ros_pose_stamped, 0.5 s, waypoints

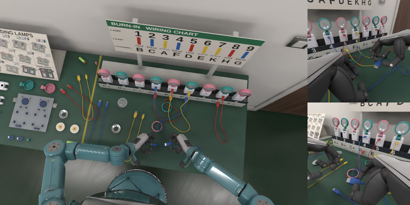R 400 -168 99, -11 61 -79, 98 18 0, 5, tips 18 32 107, 18 60 108, 6 44 66. L 381 -86 100, -13 -62 -78, -98 21 0, 11, tips 17 -29 106, 17 -66 108, 6 -44 74. Base. Camera 291 -91 1357, 24 2 -97, 11 -99 1
right_pose: {position: {x: 0.4003, y: -0.1682, z: 0.0990}, orientation: {x: -0.606, y: -0.726, z: -0.210, w: 0.249}}
right_gripper: {position: 0.0047}
right_thumb: {thumb_x: 0.0185, thumb_y: 0.0323, thumb_z: 0.1067}
right_index: {index_x: 0.0181, index_y: 0.0598, index_z: 0.1079}
right_middle: {middle_x: 0.0060, middle_y: 0.0442, middle_z: 0.0659}
left_pose: {position: {x: 0.3812, y: -0.0858, z: 0.1000}, orientation: {x: 0.590, y: -0.735, z: 0.210, w: 0.260}}
left_gripper: {position: 0.0112}
left_thumb: {thumb_x: 0.0173, thumb_y: -0.0285, thumb_z: 0.1059}
left_index: {index_x: 0.0173, index_y: -0.0659, index_z: 0.1078}
left_middle: {middle_x: 0.0065, middle_y: -0.0436, middle_z: 0.0743}
base: {forward: 0.0000, left: 0.0000, turn_left: 0.000}

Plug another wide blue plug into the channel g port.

right_pose: {position: {x: 0.4001, y: -0.1689, z: 0.0988}, orientation: {x: -0.606, y: -0.726, z: -0.210, w: 0.249}}
right_gripper: {position: 0.0000}
right_thumb: {thumb_x: 0.0184, thumb_y: 0.0353, thumb_z: 0.1055}
right_index: {index_x: 0.0187, index_y: 0.0566, index_z: 0.1066}
right_middle: {middle_x: 0.0060, middle_y: 0.0443, middle_z: 0.0661}
left_pose: {position: {x: 0.3811, y: -0.0865, z: 0.0999}, orientation: {x: 0.590, y: -0.735, z: 0.210, w: 0.260}}
left_gripper: {position: 0.0114}
left_thumb: {thumb_x: 0.0167, thumb_y: -0.0279, thumb_z: 0.1057}
left_index: {index_x: 0.0172, index_y: -0.0657, index_z: 0.1078}
left_middle: {middle_x: 0.0065, middle_y: -0.0437, middle_z: 0.0745}
base: {forward: 0.0006, left: -0.0528, turn_left: 0.203}
